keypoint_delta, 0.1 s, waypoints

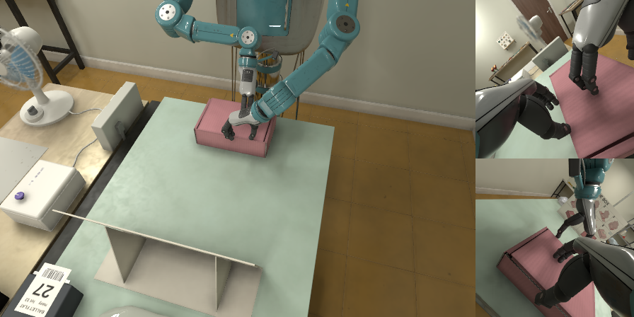R 20 756 841, 0 100 -1, -18 -1 -98, 79, tips 15 0 124, 21 95 125, 4 94 125. L -8 758 711, -1 100 6, 98 2 -18, 45, tips 18 -17 125, 21 -77 125, 4 -77 125. Base. Camera 850, -2 78 63, 100 3 0

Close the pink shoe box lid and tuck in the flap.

R498505491502491517503506517t501500500i499499500m500500501 L503509502503500501494499502t507501500i500500500m500500500 B500500500
